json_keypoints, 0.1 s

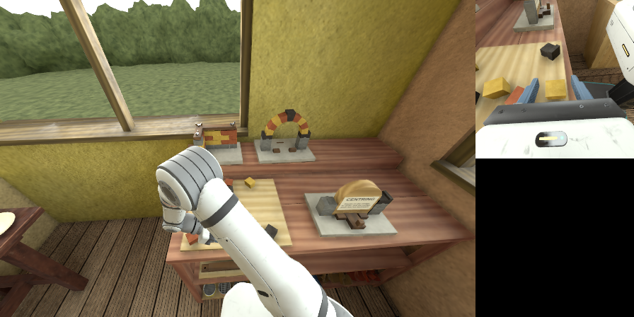R 339 241 87, 17 -85 -49, -98 -20 0, 65. Base. Head 8 39. Camera 8 162 753, 77 10 -63, 13 -99 0
{"arm": {"points": [318.3, 343.8, 146.6, 380.2, 249.9, 87.1, 296.9, 233.1, 87.4]}, "base": [0.0, 0.0, 0.000], "head": [0.134, 0.687]}

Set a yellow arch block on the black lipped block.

{"arm": {"points": [318.4, 343.3, 141.4, 380.3, 249.9, 81.1, 297.0, 233.2, 81.3]}, "base": [0.2, 0.0, 0.000]}
